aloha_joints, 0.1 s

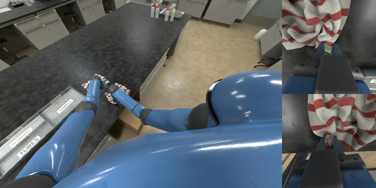R joints -28 24 70 -3 -94 -22, 529 15 794, 4 -4 -100, 77 -64 5, 29. L joints -8 47 30 3 -76 -150, 668 122 794, 2 -6 -100, -38 92 -6, 30. Torso joints 680. Base. Head -21 59. Camera 92 -24 1590, 48 -19 -86, -36 -93 0
[-0.138, 0.817, 0.529, 0.054, -1.325, -2.622, 0.31, -0.495, 0.421, 1.230, -0.050, -1.634, -0.389, 0.31, 0.680, 0.000, 0.000, 0.000, -0.372, 1.030]

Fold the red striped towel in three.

[-0.145, 0.825, 0.507, 0.056, -1.301, -2.618, 0.24, -0.489, 0.427, 1.216, -0.051, -1.624, -0.395, 0.24, 0.680, 0.000, 0.000, 0.000, -0.372, 1.030]
